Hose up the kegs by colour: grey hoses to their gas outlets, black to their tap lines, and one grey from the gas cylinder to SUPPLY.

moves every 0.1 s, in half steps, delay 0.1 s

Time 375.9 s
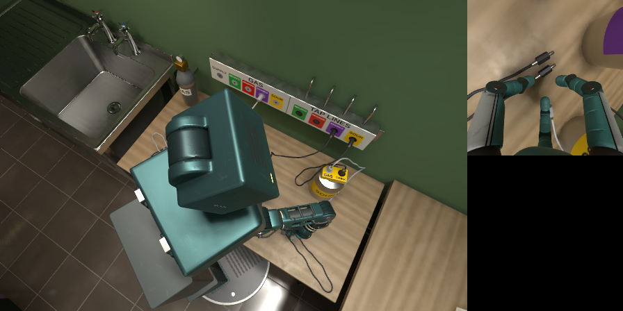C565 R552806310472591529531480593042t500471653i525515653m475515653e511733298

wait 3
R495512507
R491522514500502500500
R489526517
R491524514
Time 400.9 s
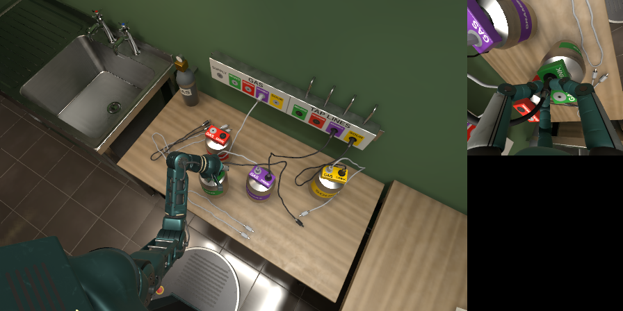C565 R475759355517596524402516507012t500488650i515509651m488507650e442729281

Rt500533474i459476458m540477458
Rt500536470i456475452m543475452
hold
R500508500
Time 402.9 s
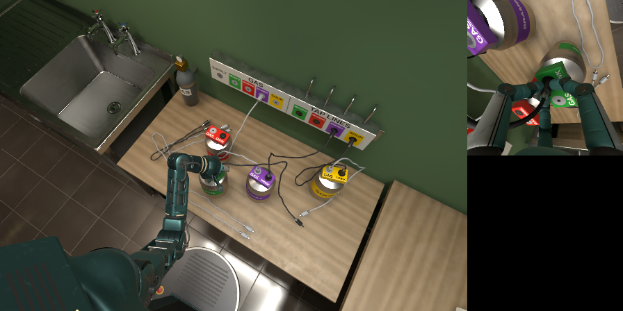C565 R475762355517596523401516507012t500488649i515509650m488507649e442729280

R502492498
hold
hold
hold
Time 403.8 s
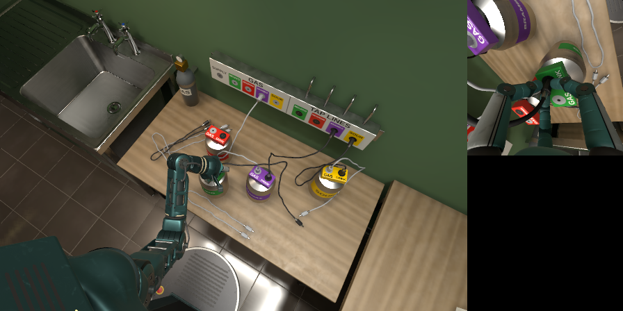C565 R475761355517596524402516507017t500486650i517510651m486508651e442729280

R500498500t500498499i502501499m499500499
R500488498t500491501i507504500m493504500
R497476496t500489502i507504501m491505501
R497468496i504502502m493504502
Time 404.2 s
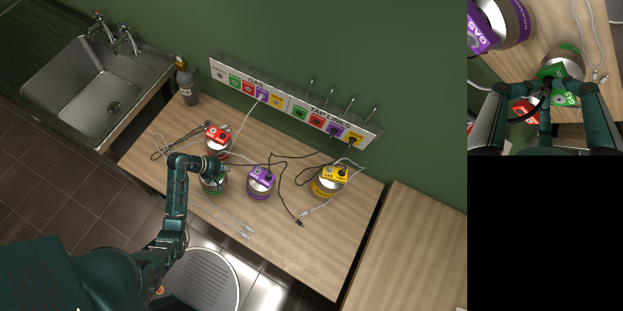C565 R475759355517596523402516507031t500478650i522513651m480512651e442729281

R495464497t500496502
R495456495t500498501
R495446495t500499501
R497436496
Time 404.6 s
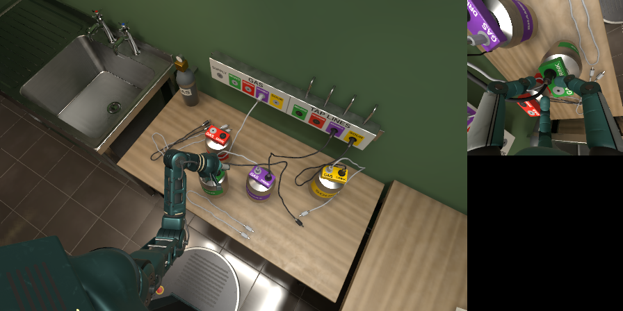C565 R474752354517596524402516507037t500473652i523513652m477513652e441729282

R499428496
R500420498
R500418500
R500432500
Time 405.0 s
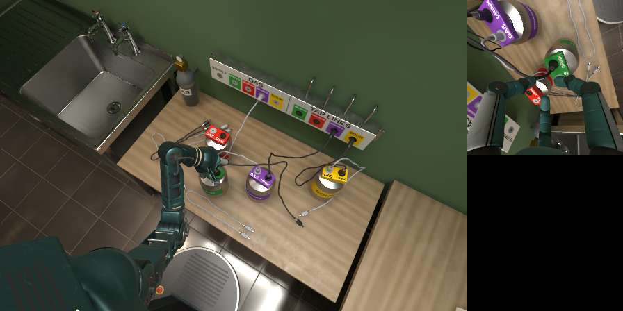C565 R473736353517596524402516507037t500473653i523513652m477513652e442726288

R500452500
R500474500
hold
hold
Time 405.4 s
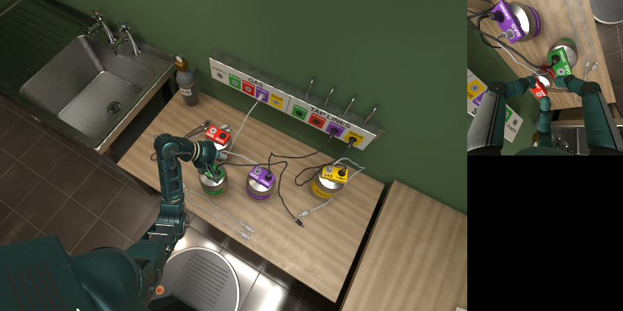C565 R473728353517596523402516507037t500473653i523513652m477513652e442722295

hold
B503500503
B513500510
B527500521
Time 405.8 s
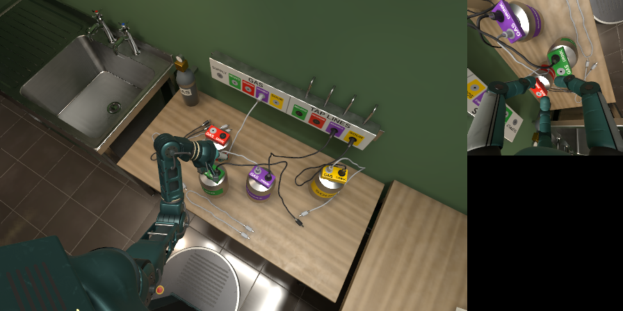C565 R473728354517596524402516506037t500473653i523513652m477513652e442722295

B541501532
B551502542
R503506514 B559503548
B564503549
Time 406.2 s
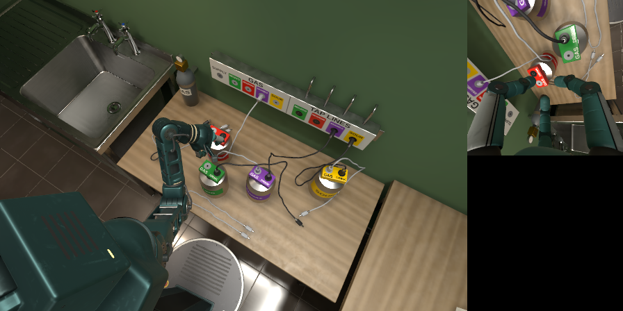C565 R469728373515596525401516497037t500473653i523513652m477513652e444722309

R496500501 B565503549
B562503547
B555502543
B545502535
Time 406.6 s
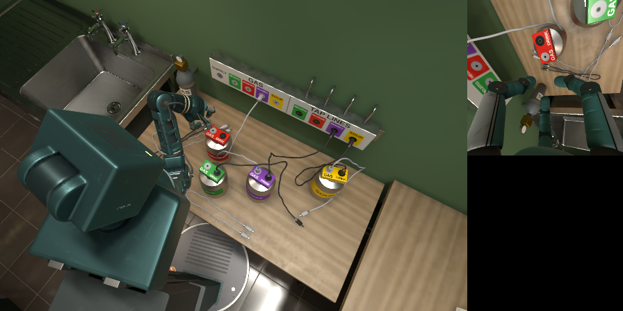C565 R459728402511596527403516483037t500473653i523513652m477513652e443722334

B533501526
B519501515
R500496490
R502494489
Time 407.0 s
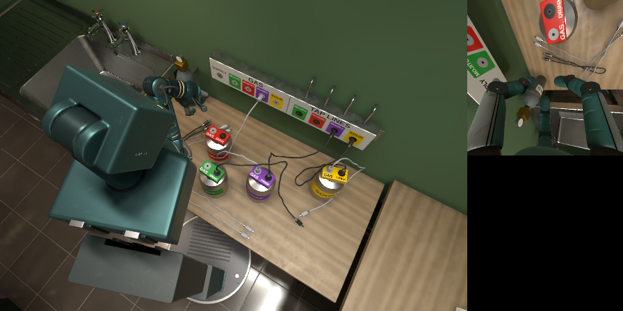C565 R454728415509596527404516477037t500473653i523513652m477513652e442722349

hold
hold
hold
hold
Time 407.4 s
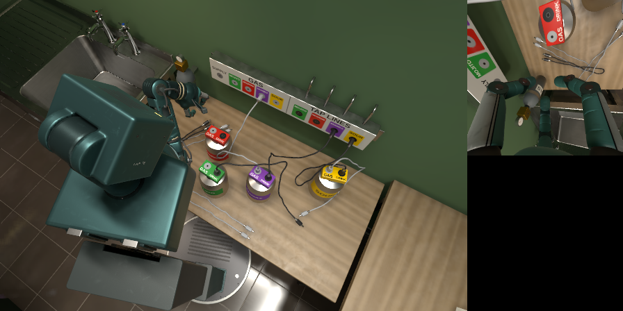C565 R454727413509596528404516477037t500473653i523513652m477513652e442722348

hold
hold
hold
R521502492509512504500t500501500m501500500
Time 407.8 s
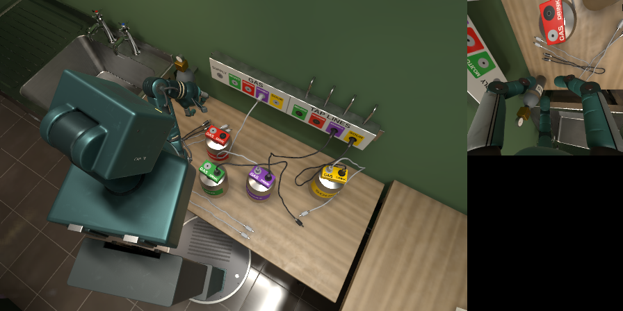C565 R454728414509596527404516477037t500473653i523513652m477513652e442722348

R542506487518524510500
R569512478528538517500
R588514472537550521500
R601514465542560524500
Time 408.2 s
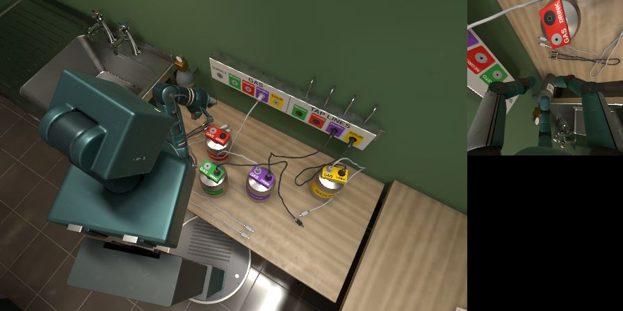C565 R466730410508590543400507504036t500474652i523513652m477513652e448727341

R603514465542564526500
R603516465540564524500
R601516465539566523500
R601514465539566523500
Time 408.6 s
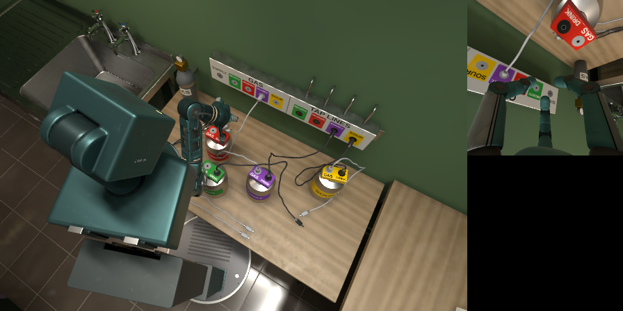C565 R485732404515579560410486541036t500474652i523513652m477513652e454730332

R601512465539568521500
R601514463539568521500
R599514463539568521500
R596512462539568521500
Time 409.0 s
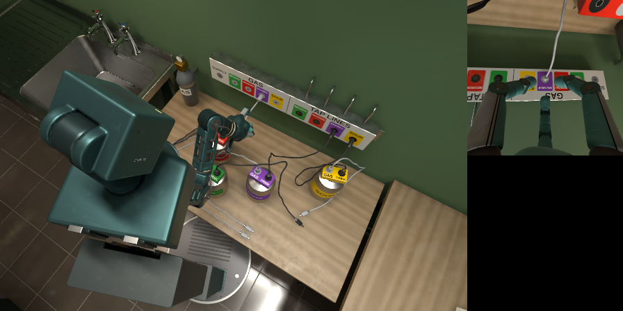C565 R507735397535564569442458569036t500474652i523513652m477513652e458732323

R597512464537568521500
R595514464537568523500
R593514465537570523500
R590514463535570523500
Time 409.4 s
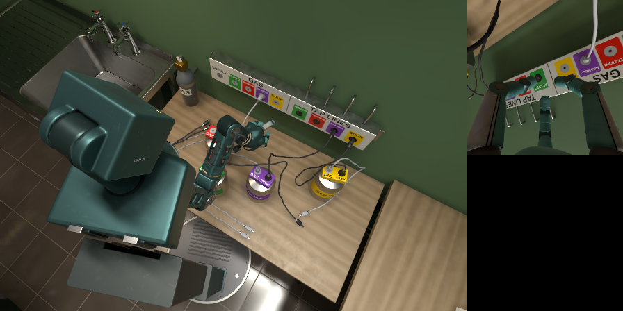C565 R527737390557553562486432572036t500474652i523513652m477513652e461732321

R588514463536568525500
R586514460536568525500
R583516456534568526500
R576520452534568526500
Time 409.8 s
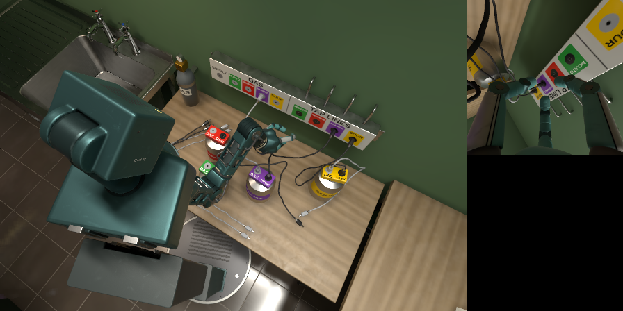C565 R546740381574552543530418548036t500474652i523513652m477513652e469731324

R573524446534568526500
R566532442533570524500
R558538437533570522500
R549546433535570521500
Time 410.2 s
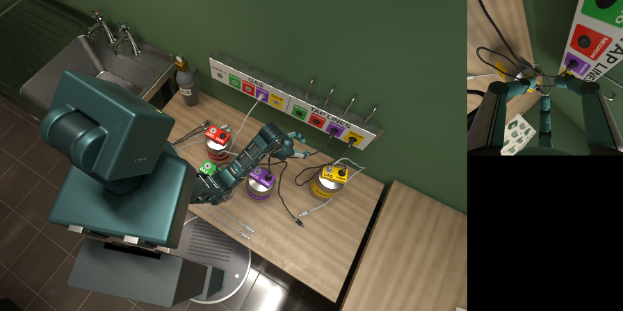C565 R561746369579559518558419506036t500474652i523513652m477513652e477728325

R541550430535570519500
R530558428537570519500
R522566426536570517500
R509574425534570517500
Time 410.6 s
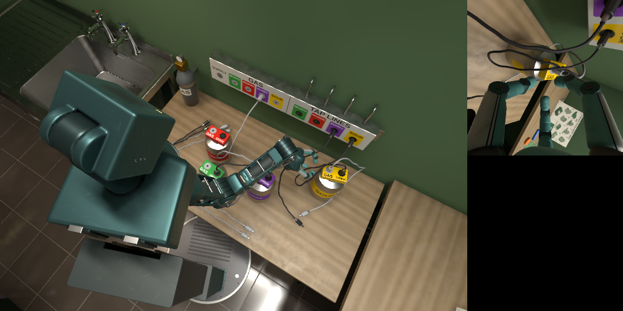C565 R569759352572569493558435450036t500474652i523513652m477513652e481728320

R499578425534570515500
R489584427533572514500
R483590426533572512500
R473594426531570510500
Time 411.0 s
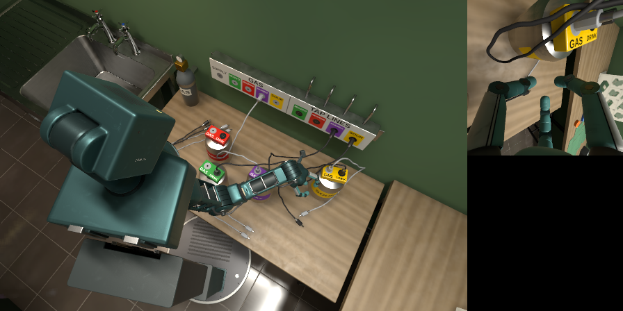C565 R568774339558579479533454418036t500474652i523513652m477513652e479729316

R467596429528568507500
R464592436521564502500
R468584443516556501500
R472568455510542500500
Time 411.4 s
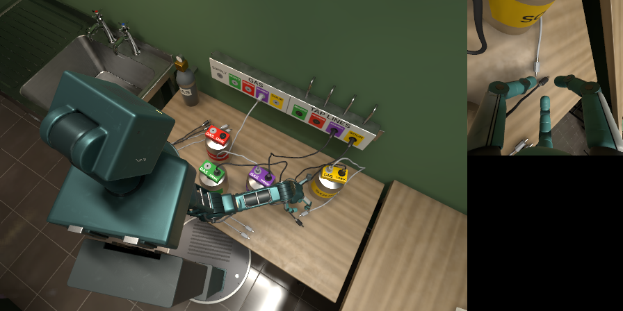C565 R561794324542586470492471405036t500474652i523513652m477513652e472732311

R481550467506530499500
R488530480504518499500
R494516489502510498500
hold
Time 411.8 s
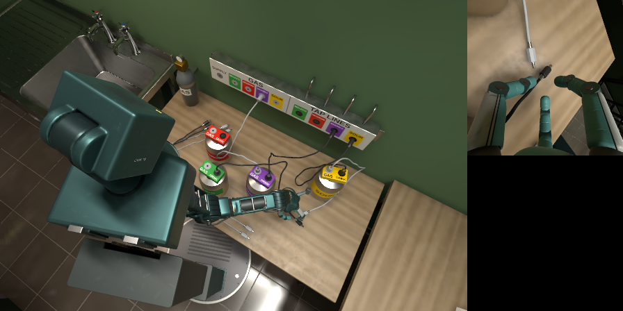C565 R557804318536587466472476407036t500474652i523513652m477513652e469733309

R498502500500500500500
hold
hold
hold
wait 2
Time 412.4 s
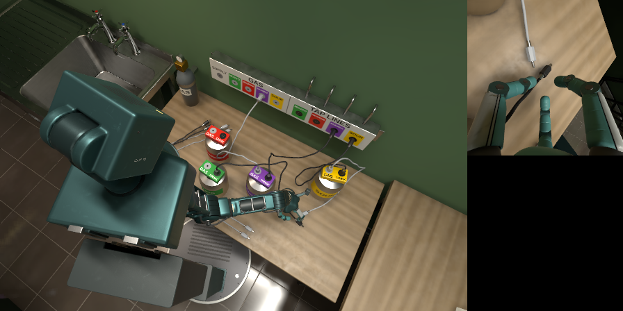C565 R557804318536587466472476407036t500474652i523513652m477513652e468733309

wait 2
R512504498505510505500
R523510493510520508500
R533514491515528511500
R531520492515528513500
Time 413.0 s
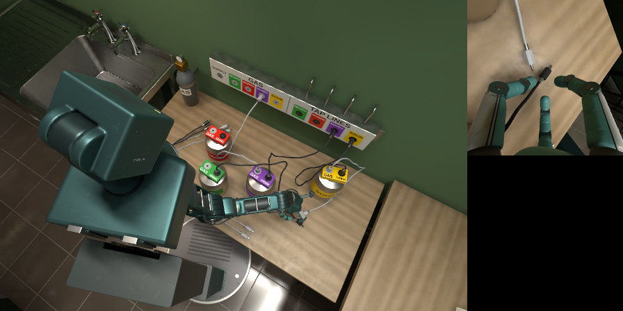C565 R559805317529590467465478409036t500474652i523513652m477513652e473732309

R525522493510520510500
R514526491505510503500
R508528490
R504526491
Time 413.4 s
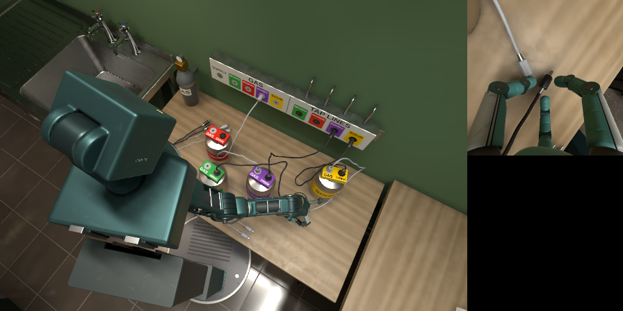C565 R564811315520593470455482413036t500474652i523513652m477513652e484728310

R503516493500500500500
hold
hold
Rt500503500i498499500m502499500
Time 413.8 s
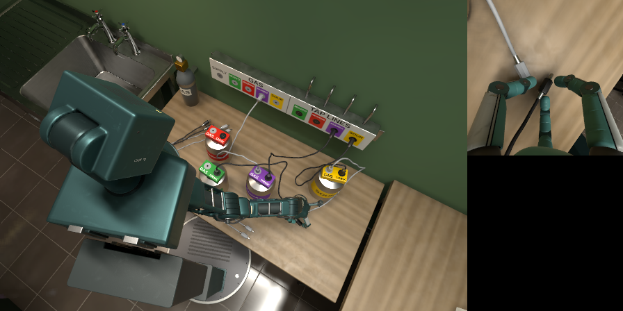C565 R565813314520593470455482413036t500474652i523513652m477513652e486727310

Rt500505500i496497500m503498500
Rt500505500m504498500
Rt500505500i496497500m504498500
Rt500505500i496497500m504498500
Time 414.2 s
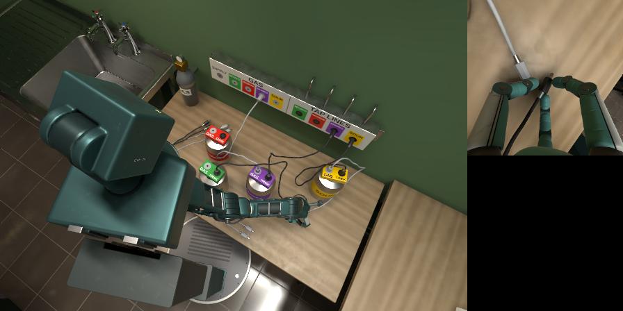C565 R564813314520593470455482413027t500479652i520511653m480511652e486727310

Rt500505500i496497500m504498500
Rt500505500i495497500m504498500
Rt500505500i495497500m504498500
Rt500500499i495497500m499500500
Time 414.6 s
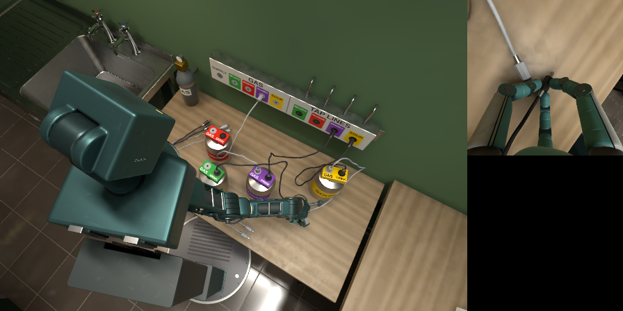C565 R564813314520593470455482413017t500485653i514508653m484509653e486727310

Rt500499500i495497500
Ri495497500
Ri495497500
Ri495497500
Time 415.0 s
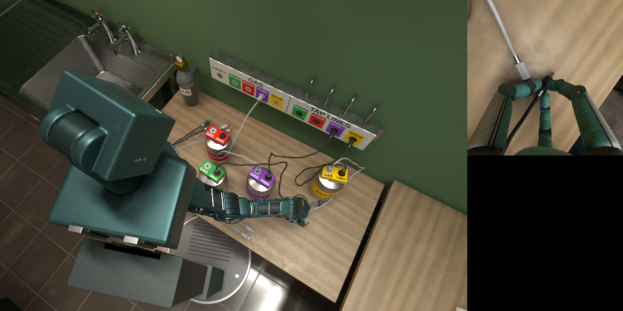C565 R564813314520593470455482413014t500484653i509505653m483510653e486727310

Rt500504498i496498497m504498498
Rt500507497i494496495m508495497
Rm507496497
hold
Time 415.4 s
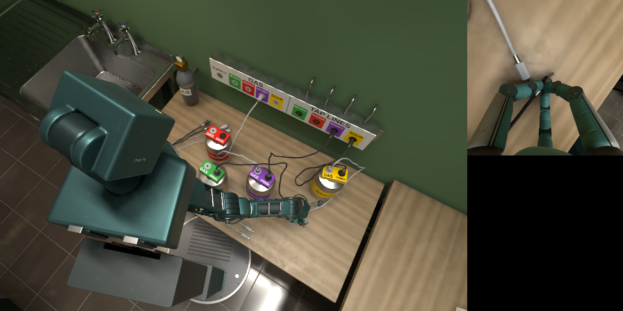C565 R564813314520593470455482413005t500488651i504502650m486508651e486727310

hold
Rt500502499i498499499
Rt500503499i497498499
R500496502
